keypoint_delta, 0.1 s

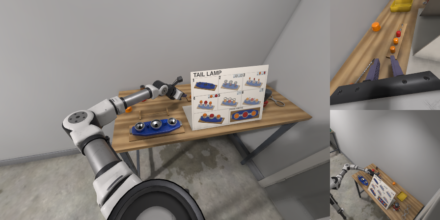R 116 482 619, 63 57 52, 63 0 -77, 30. Base. Camera 538, 0 71 70, 100 0 0

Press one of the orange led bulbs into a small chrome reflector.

R535484515500500500500500500 B500500500
